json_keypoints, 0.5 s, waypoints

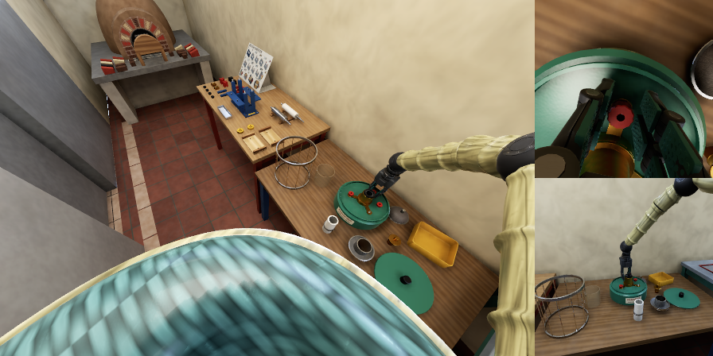R 887 -39 817, 0 0 -100, -27 -96 0, 32. Base. Camera 107 49 1624, 46 40 -80, 66 -75 0
{"arm": {"points": [887.3, -39.7, 936.5, 893.9, -14.2, 816.5, 879.8, -64.6, 816.5]}, "base": [0.0, 0.0, 0.000]}

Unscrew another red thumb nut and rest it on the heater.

{"arm": {"points": [881.0, -38.1, 936.5, 906.4, -33.5, 816.4, 854.8, -42.7, 816.6]}}
